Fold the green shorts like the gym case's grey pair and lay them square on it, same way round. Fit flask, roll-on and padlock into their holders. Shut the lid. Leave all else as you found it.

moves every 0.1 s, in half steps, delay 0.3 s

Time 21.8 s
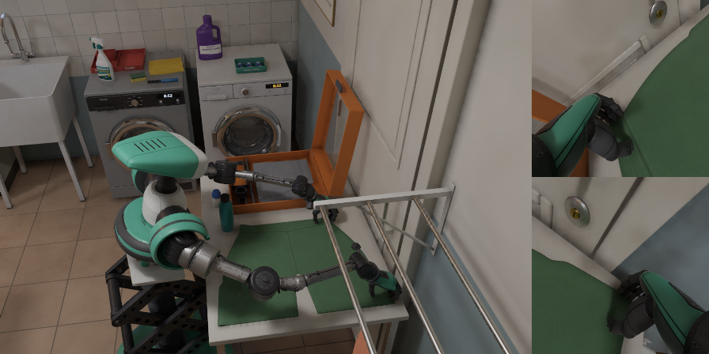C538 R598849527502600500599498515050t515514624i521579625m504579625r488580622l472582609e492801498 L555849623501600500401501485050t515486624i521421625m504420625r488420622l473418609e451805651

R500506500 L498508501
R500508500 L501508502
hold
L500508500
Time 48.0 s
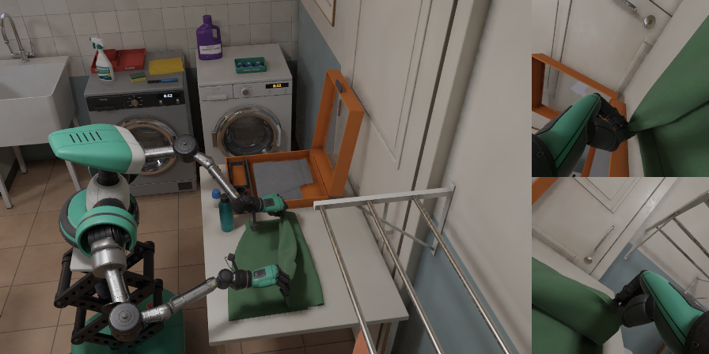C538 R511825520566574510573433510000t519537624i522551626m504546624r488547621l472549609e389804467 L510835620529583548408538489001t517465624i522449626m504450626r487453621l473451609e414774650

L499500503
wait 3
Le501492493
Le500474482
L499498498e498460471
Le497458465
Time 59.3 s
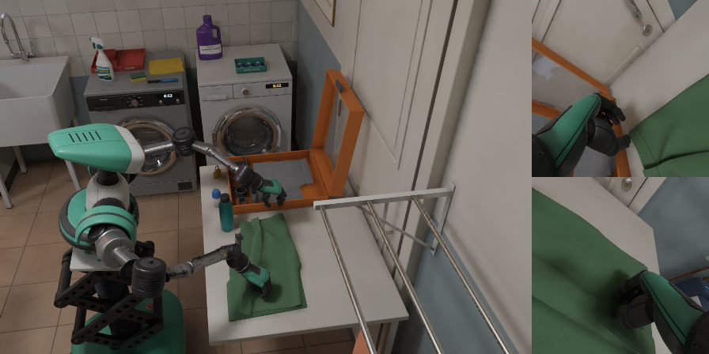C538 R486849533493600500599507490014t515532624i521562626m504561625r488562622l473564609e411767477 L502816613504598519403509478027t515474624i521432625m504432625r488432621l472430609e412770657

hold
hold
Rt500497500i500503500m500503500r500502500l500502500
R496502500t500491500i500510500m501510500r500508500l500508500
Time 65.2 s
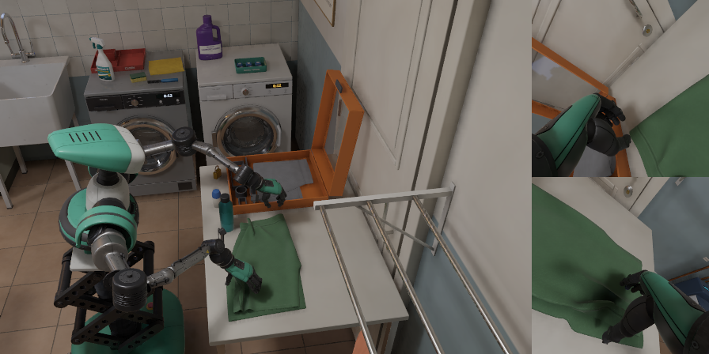C538 R472840532492600500600508495093t515493624i521601626m504601625r488601622l472600605e398769468 L502816613504598519403509478027t515474624i521432625m504432625r488432621l472430609e412770657

R505500493500496500500
R503500494
R502500492498496501500
R502500492
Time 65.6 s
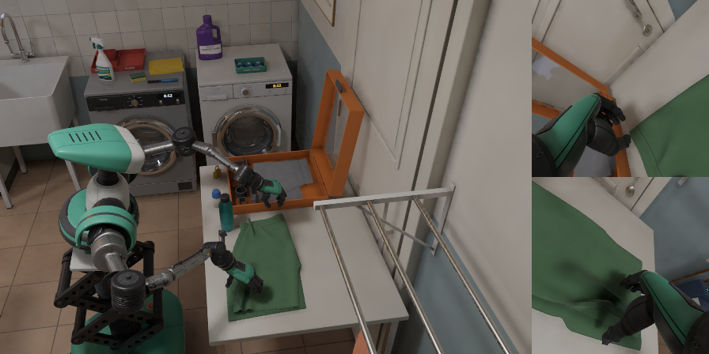C538 R473840530491600501600509497094t515492624i521601626m504601625r488601622l472601604e398770467 L502816613504598519403509478027t515474624i521432625m504432625r488432621l472430609e412770657

R503500494501496502500
R503502494
R504502491500496500500
R502500492
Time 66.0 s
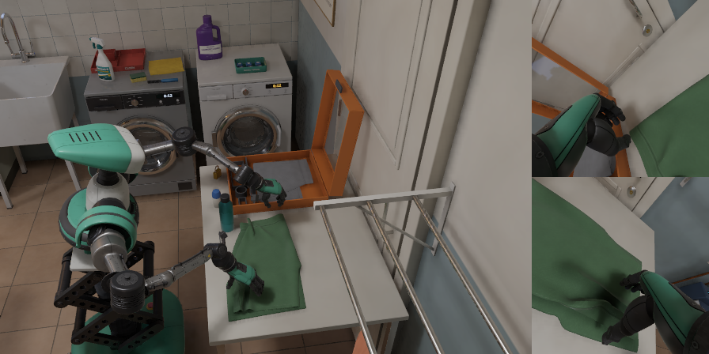C538 R474840528491600500600509500094t515492624i521601626m504601625r488601622l472601604e397770467 L502816613504598519403509478027t515474624i521432625m504432625r488432621l472430609e412770657

R502500492500496500500
R502500492
R503500494501498502500
R503500496
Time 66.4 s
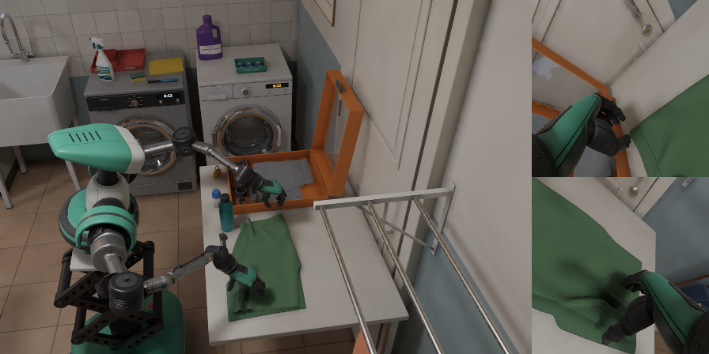C538 R475841527490600500600510503094t515492624i521601626m504601625r488601622l472601604e396771467 L502816613504598519403509478027t515474624i521432625m504432625r488432621l472430609e412770657

R501500497500498500500
hold
hold
R499506503
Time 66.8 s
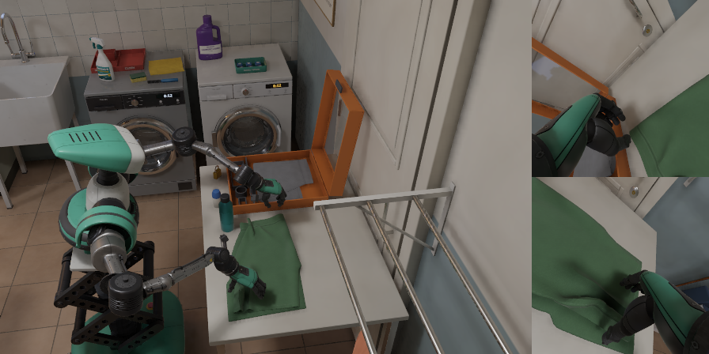C538 R475841526490599500599510504094t515492624i521601626m504601625r488601622l472601604e396771466 L502816613504598519403509478027t515474624i521432625m504432625r488432621l472430609e412770657

R499516503
R500524500
R500524500
R498518501
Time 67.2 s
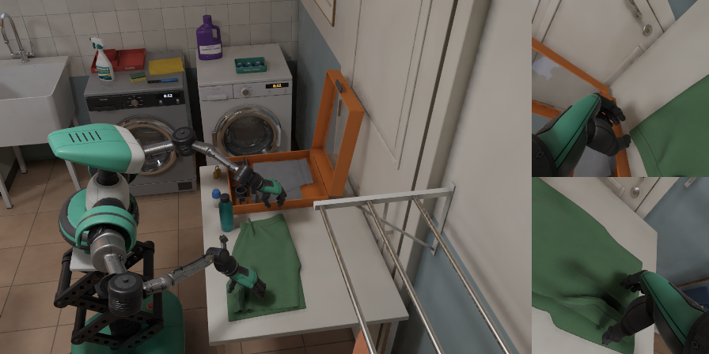C538 R475842526490599500599510505094t515492624i521601626m504601625r488601622l472601604e396771466 L502816613504598519403509478027t515474624i521432625m504432625r488432621l472430609e412770657

R496510500498500501500
R487502500
R478500501
R472500499
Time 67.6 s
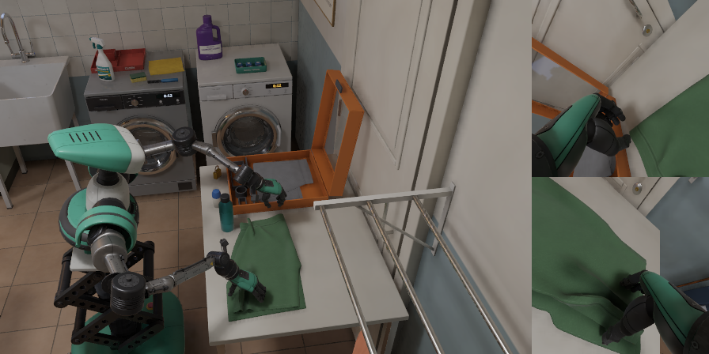C538 R475846526490599500599510505094t515492624i521601626m504601625r488601622l472601604e397771467 L502816613504598519403509478027t515474624i521432625m504432625r488432621l472430609e412770657

R471500497
R471498497
R472498499
R472500499
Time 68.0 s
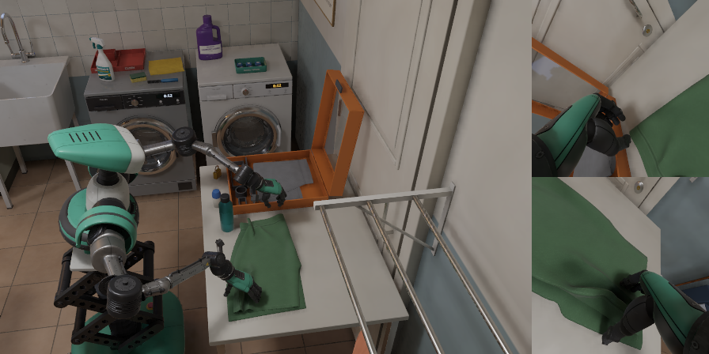C538 R471847525489599499599511505094t515492624i521601626m504601625r488601622l472601604e394773465 L502816613504598519403509478027t515474624i521432625m504432625r488432621l472430609e412770657

R470500500
R470500498
R470498500
R470498500
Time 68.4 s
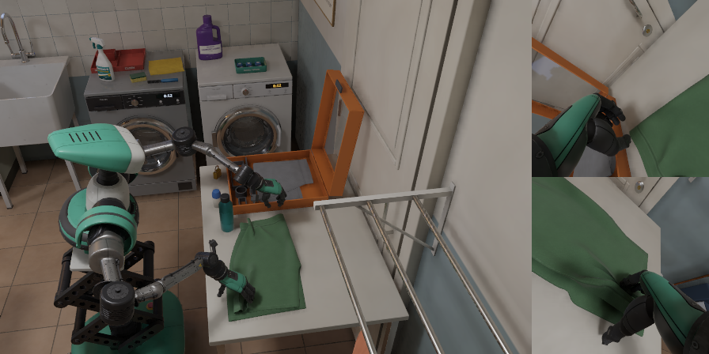C538 R465847525489599499599511505094t515492624i521601626m504601625r488601622l472601604e389777463 L502816613504598519403509478027t515474624i521432625m504432625r488432621l472430609e412770657

R472498499
R472500499
R474500498
R477500499
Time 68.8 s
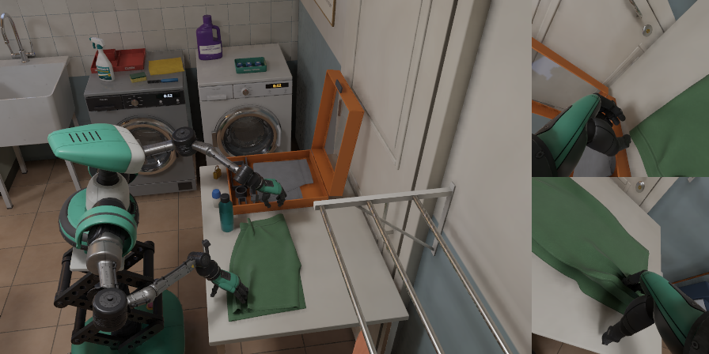C538 R459846525490599499599511505094t515492624i521601626m504601625r488601622l472601604e384782461 L502816613504598519403509478027t515474624i521432625m504432625r488432621l472430609e412770657

R478498501
R479500500
R481500499
R484496500e485506497
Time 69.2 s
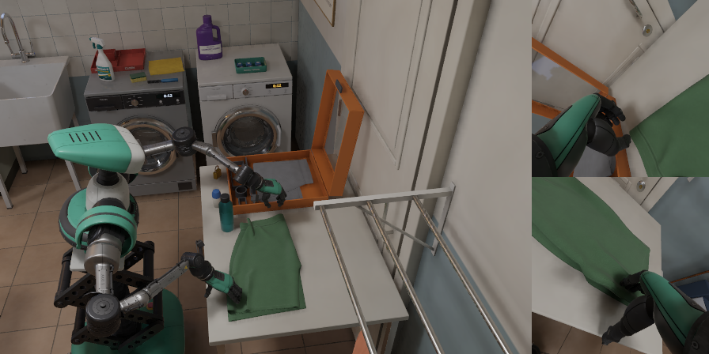C538 R454847525490599499599511505094t515492624i521601626m504601625r488601622l472601604e378787460 L502816613504598519403509478027t515474624i521432625m504432625r488432621l472430609e412770657

R487492500
R489484501
R491476500
R495476498
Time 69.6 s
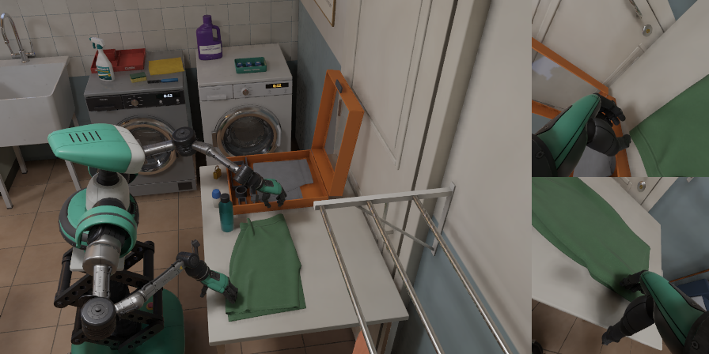C538 R450846524490599499599510505094t515492624i521601626m504601625r488601622l472601604e374790459 L502816613504598519403509478027t515474624i521432625m504432625r488432621l472430609e412770657

R496482500
R498490501
hold
R500498500
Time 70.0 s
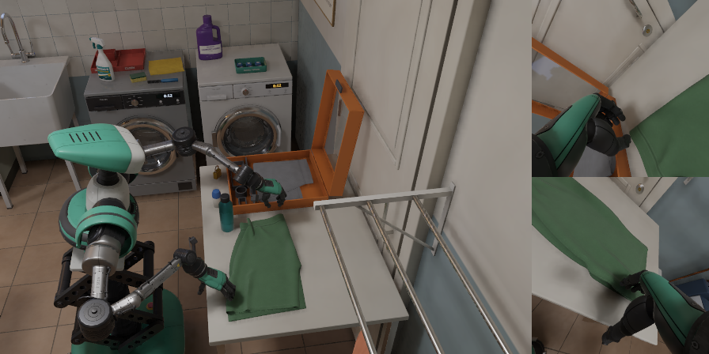C538 R448842524489599499599511505094t515492624i521601626m504601625r488601622l472601604e372791459 L502816613504598519403509478027t515474624i521432625m504432625r488432621l472430609e412770657

hold
B500499499
B503493495
B509481488
B516467479
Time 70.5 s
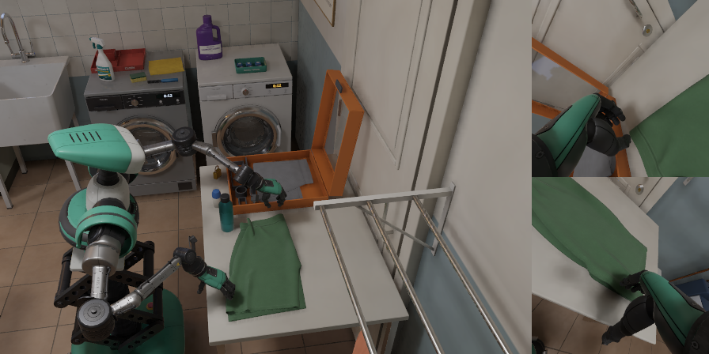C538 R448841524489599499599511505094t515492624i521601626m504601625r488601622l472601604e372791459 L502816613504598519403509478027t515474624i521432625m504432625r488432621l472430609e412770657

B520455472
B523447467
B524444465
B524446465
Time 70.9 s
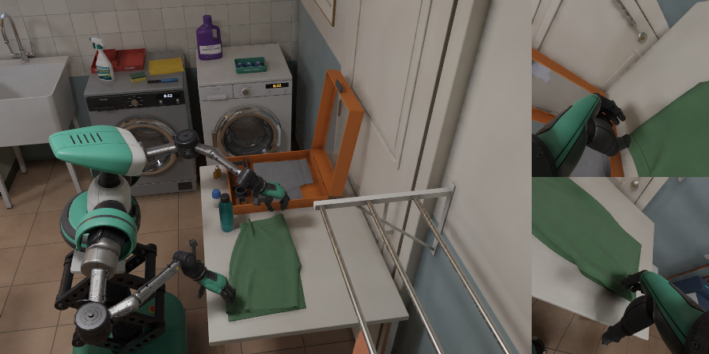C538 R450840516490599499599510501094t515492624i521601626m504601625r488601622l472601604e373791452 L507816603505598518402509481027t515474624i521432625m504432625r488432621l472430609e419770648

B521452469
B517462475
B511475483
B505488492
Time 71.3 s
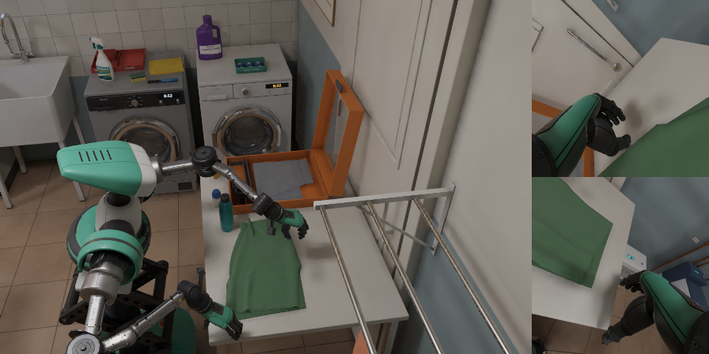C538 R457841483489599501599511492094t515492624i521601626m504601625r488601622l472601604e373791428 L522816563507598518401508491027t515474624i521432625m504432625r488432621l472430609e439770619

hold
hold
hold
hold
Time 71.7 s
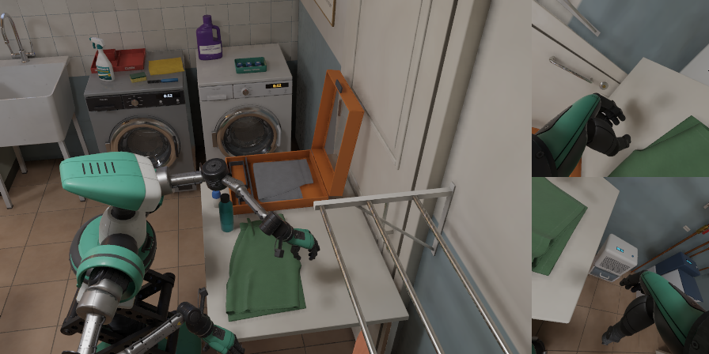C538 R459842465489599502598511486094t515492624i521601626m504601625r488601622l472601604e372791416 L528817542507598519400508496027t515474624i521432625m504432625r488432621l472430609e448770603

hold
hold
hold
hold
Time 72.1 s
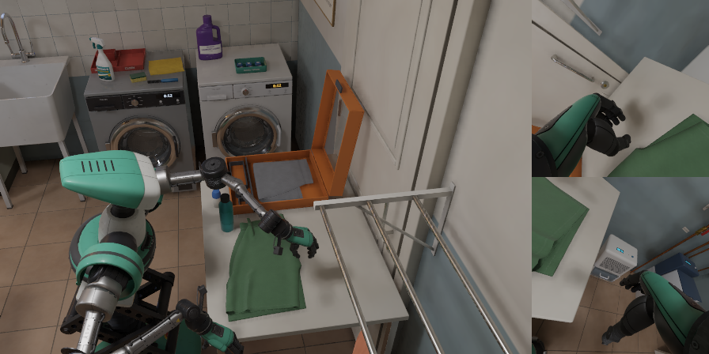C538 R459841466489599501598511486094t515492624i521601626m504601625r488601622l472601604e372791416 L528816544508598518400509496027t515474624i521432625m504432625r488432621l472430609e448770603

hold
hold
hold
hold
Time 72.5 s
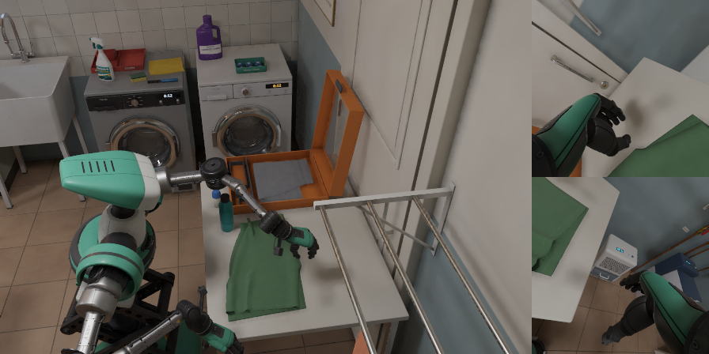C538 R459841466489599501598511486094t515492624i521601626m504601625r488601622l472601604e372791416 L528816544508598518400509496027t515474624i521432625m504432625r488432621l472430609e448770603

R499498503
R501500506502500499500
R504500507504498500500e504510503
R505498509504498500500e500514500
R504498512504498498500e503510501
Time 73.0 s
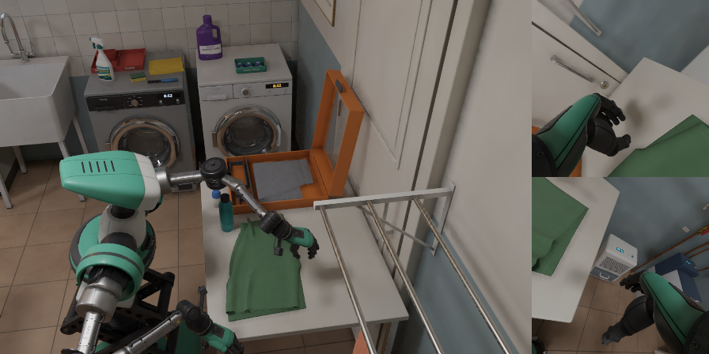C538 R459841466489599501598511486094t515492624i521601626m504601625r488601622l472601604e372791416 L528816544508598518400509496027t515474624i521432625m504432625r488432621l472430609e448770603

R504500516504498498500e504510500
R505498518506498499500e509518504
R507498521508496498500e506520503
R508498523508494498500e512516505
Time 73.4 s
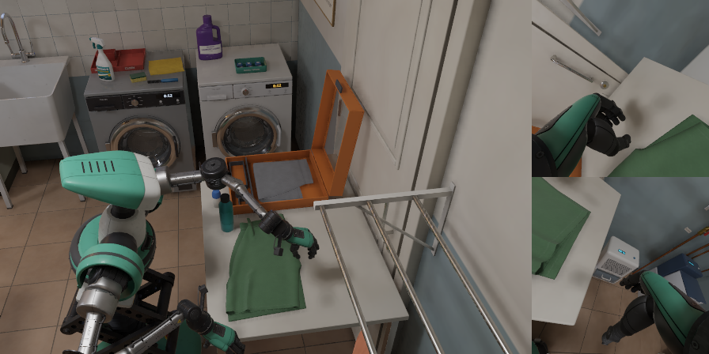C538 R460841468490599503599510488094t515492624i521601626m504601625r488601622l472601604e373793416 L528816544508598518400509496027t515474624i521432625m504432625r488432621l472430609e448770603

R510496527508494498500e516516505
R510494531508494498500e518518504
R511494533508492498500e521518505
R511494537508490498500e523518506
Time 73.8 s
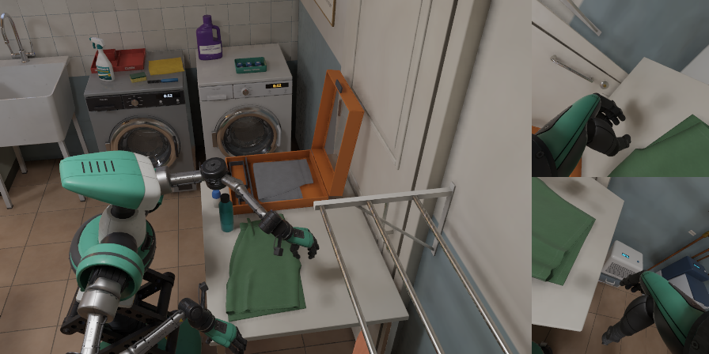C538 R461841473491599508599510491094t515492624i521601626m504601625r488601622l472601604e375796417 L528816544508598518400509496027t515474624i521432625m504432625r488432621l472430609e448770603

R512492539507490496500e526516506
R511490542507490496500e526516506
R510488544505488497500e531512506
R509488547505486497500e533508507
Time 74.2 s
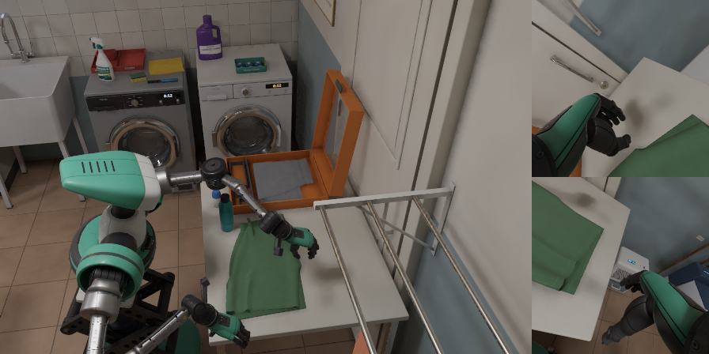C538 R463840480491599513600509497094t515492624i521601626m504601625r488601622l472601604e379799417 L528816544508598518400509496027t515474624i521432625m504432625r488432621l472430609e448770603

R509488547505486497500e535506506
R508486545503486496500e534504504
R509486543503486496500e537496505
R507486542500484496500e537490505
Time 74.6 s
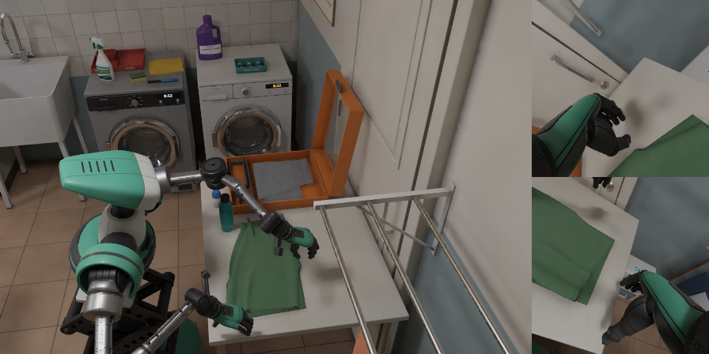C538 R466838489492598516600507506094t515492624i521601626m504601625r488601622l472601604e386802419 L528816544508598518400509496027t515474624i521432625m504432625r488432621l472430609e448770603

R506486540498484496500e537488505
R505486538498486496500e536486508
R505488534498486496500e533484507
R503490530495486496500e531482506
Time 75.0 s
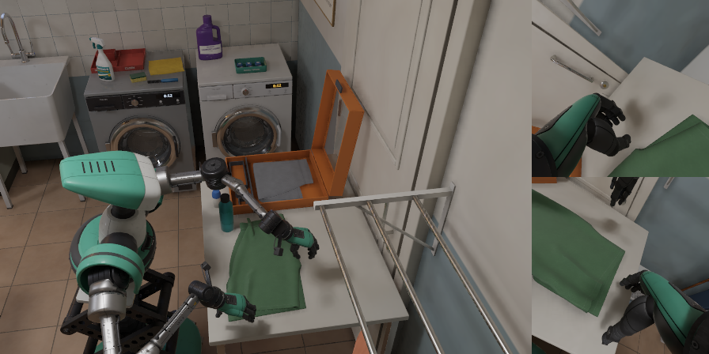C538 R467835498493598516598504517094t515492624i521601626m504601625r488601622l472601604e394802420 L528816544508598518400509496027t515474624i521432625m504432625r488432621l472430609e448770603

R503490526494488497500e530478505
R502488521493488495500e528476505
R502492517494490497500e522478504
R500492513494490497500e518478504
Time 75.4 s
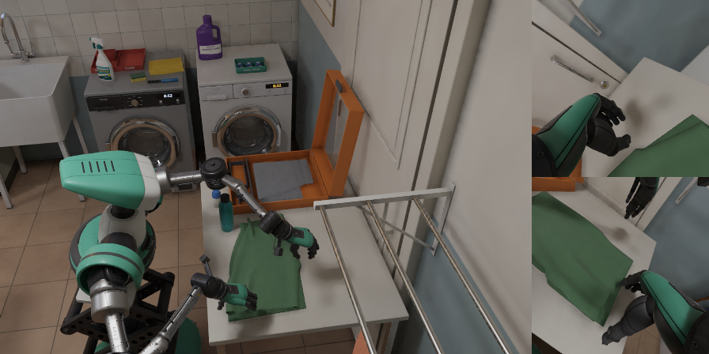C538 R468833505494599513596503527094t515492624i521601626m504601625r488601622l472601604e401799422 L528816544508598518400509496027t515474624i521432625m504432625r488432621l472430609e448770603

R501492511492492498500e517478502
R502496508492494498500e518478504
R503496505494494497500e514480504
R502496504495494498500e510482502
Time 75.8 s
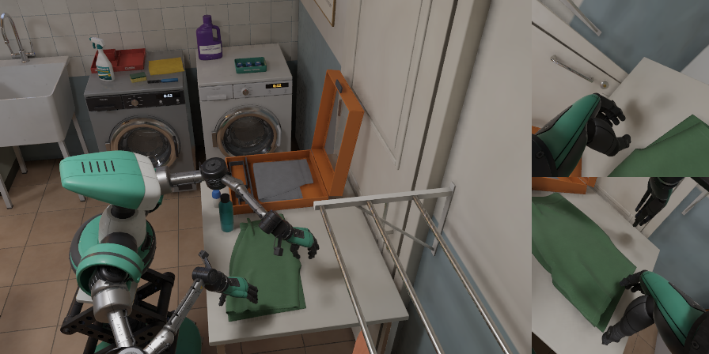C538 R469831509496600507594502534094t515492624i521601626m504601625r488601622l472601604e406794423 L528816544508598518400509496027t515474624i521432625m504432625r488432621l472430609e448770603

R501496502495496498500
R501496502e505488502
R500498500497498499500e503488501
R500498500e503490501
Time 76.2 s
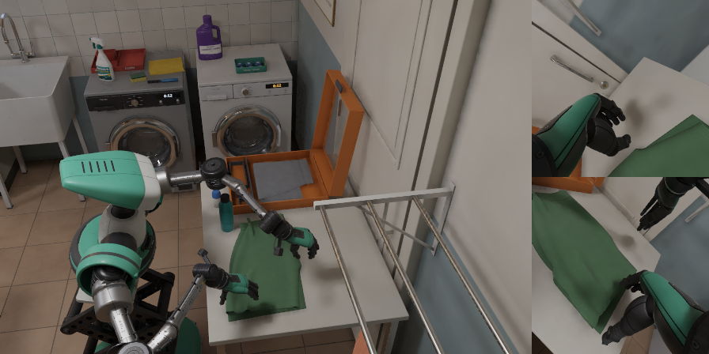C538 R469830510497600502592502539094t515492624i521601626m504601625r488601622l472601604e409790424 L528816544508598518400509496027t515474624i521432625m504432625r488432621l472430609e448770603

hold
hold
Ri500501500m500499500 Lt500501500i500499500m500499500r500499500l500499500
R498498501499496498500t500506500i500495500m500494500r500495500l500495502 L497498495498500501500t500506500i500494500m500494500r500494500l500494500
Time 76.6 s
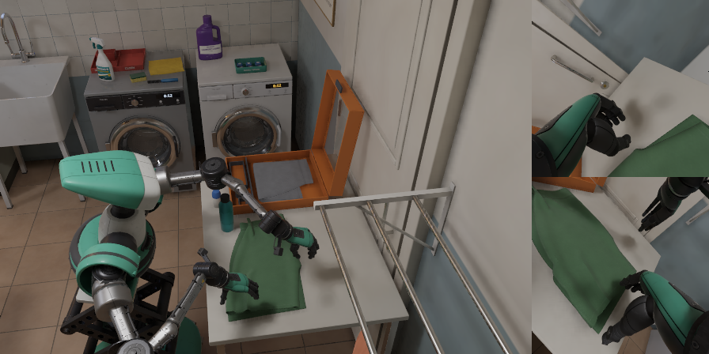C538 R470830510498600500592502540094t515492624i521601626m504601625r488601622l472601604e410787424 L528816544508598518400509496027t515474624i521432625m504432625r488432621l472430609e448770603

R498498501499490498500t500511500i500489500m500488500r500489500l500491504 L496500488496502502500t500508500i500492500m500492500r500492500l500491500
R497500499500486500500t500511500i500490499m500488500r500489500 L494502480496502502500t500507500r500493500
R497502499500482500500t500510499i500492499m500488500r500489500l500493503 L493506479496502505500
R497502499500480500500t500511500i500490500m500488500r500489500l500490502 L492508477496504505500i500499500
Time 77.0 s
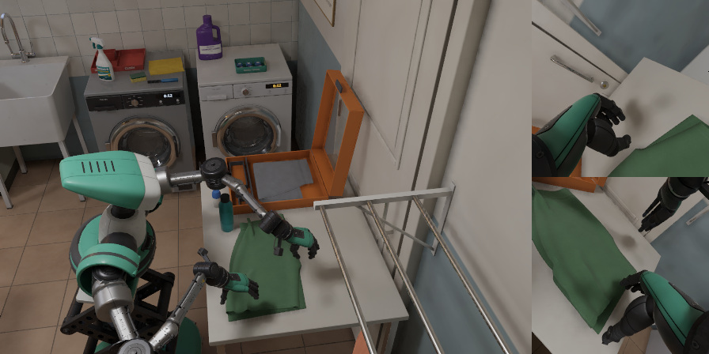C538 R470830510498600499591502541090t515494625i521599626m504599625r488600622l472599605e410787424 L528816543508598517400508496030t515476624i521431625m504430625r488430621l472428609e448770603

R498502501500480500500t500512500i500488500m500489500r500489500l500487501 L494510476496504505500
R498504501502482499500t500506500i500497500m500499500r500494500l500493500 L494512476495504503500
R497506499502482499500t501520497i500490499m500496499r500496500l500496499 L493516479493502504500
R496506500500480500500t500501500i500497500m500498500 L493518479493502504500
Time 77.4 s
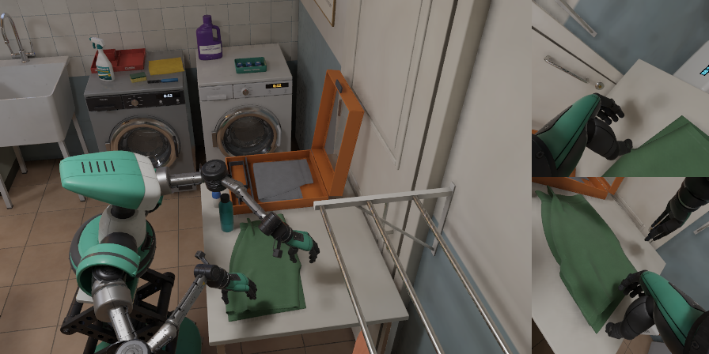C538 R469830510498600499586502552060t515509624i521586625m504583625r488585622l472588609e408787423 L527817539505599514400505498043t515482624i521424625m504424625r488423621l472421609e448771601

R496506502500480500500t501507499i500494499m500496499 L493520479496504505500
R496508502500480500500t500493501i500501500m500499500 L491522480496504505500
R497510499502480499500 L492524481496502505500
R497510499502480499500 L492526481493502504500
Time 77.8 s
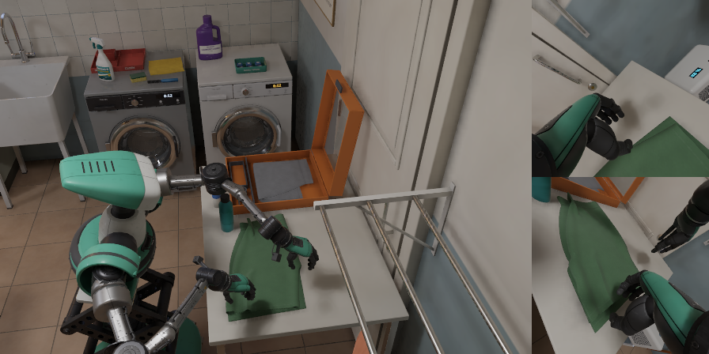C538 R469831510499600499578502563037t515524623i521575625m504577625r488578622l472579609e407787422 L525821534503599510400503500043t515483624i521424625m504424625r488423621l472421609e448773599

R497510499500482500500 L494526480493504504500
R496512500500482500500 L492526481495504503500
R496512502500480500500 L492528481496502505500
R498514501500480500500 L493530483496502505500e500510491
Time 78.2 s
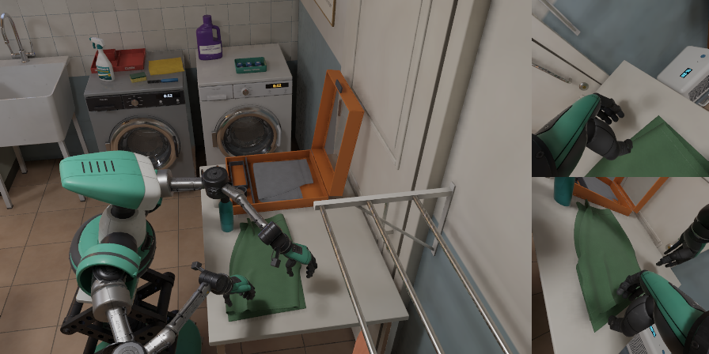C538 R468833510500600500568501574043t515518624i521575625m504576625r488577622l472578609e406788422 L524826530500600507400499502043t515483624i521424625m504424625r488423621l472421609e448776597

R496514500502480499500 L493530483493504504500
R496518500502482499500 L493532483
R496520500500482500500 L493536483496502502500
R496530502500480500500 L493542483
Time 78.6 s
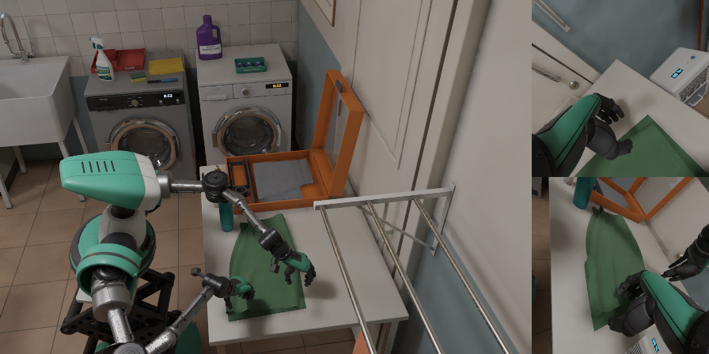C538 R468836510500600499556501583043t515517624i521576625m504576625r488577622l472578609e406789422 L522832526497600503400496504043t515483624i521424625m504424625r488423621l472421609e449779595

R497538499500482500500 L492548486
R497538499500486500500 L493544488
R498530501500488500500 L495534491
R496516502 L495518496
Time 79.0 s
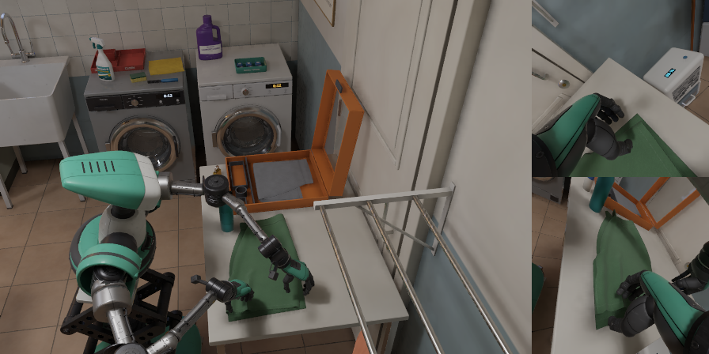C538 R467841510500600500544500590043t515517624i521576625m504576625r488577622l472578609e406790422 L521840522495600500400495506043t515483624i521424625m504424625r488423621l472421609e448783593

R498504501
hold
hold
R500500500 L500500500
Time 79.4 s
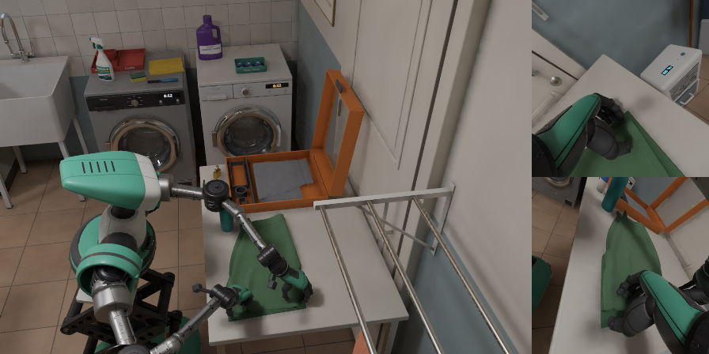C538 R467847511500600500537500593043t515517624i521576625m504576625r488577622l472578609e407792423 L520847520495600500400495506043t515483624i521424625m504424625r488423621l472421609e448787591

R500502500 L500502500
R500506500 L500506500
R500508500 L500508500
R500508500 L500508500
R498508501 L500508500
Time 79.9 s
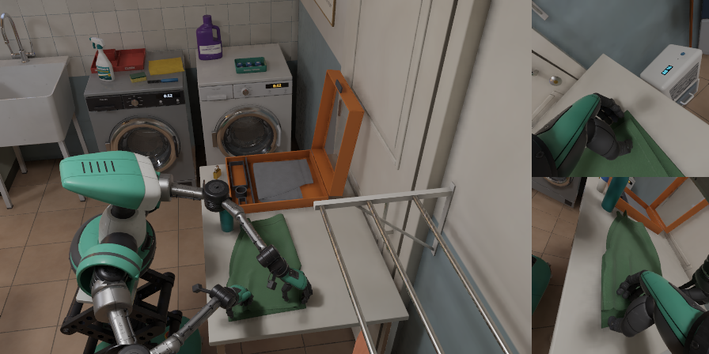C538 R467847510500600500537500593043t515517624i521576625m504576625r488577622l472578609e407793423 L520847520495600500400495506043t515483624i521424625m504424625r488423621l472421609e448787592

R498508501 L498508501
R500508500 L498508501
R499510498m500501501 L498508501
Ri500501501 L498510501
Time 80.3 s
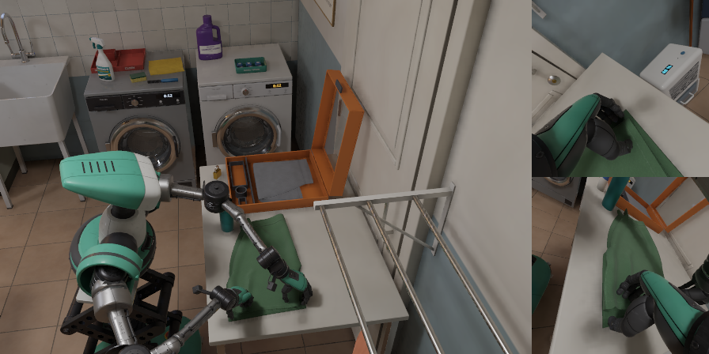C538 R467849510500600500537500593043t515517624i521576625m504576625r488577622l472578609e407793423 L520849520495600500400495506043t515483624i521424625m504424625r488423621l472421609e448788591

R499508498 L500512500
L500510500m501499500
Ri501502500
L498510501i500499500
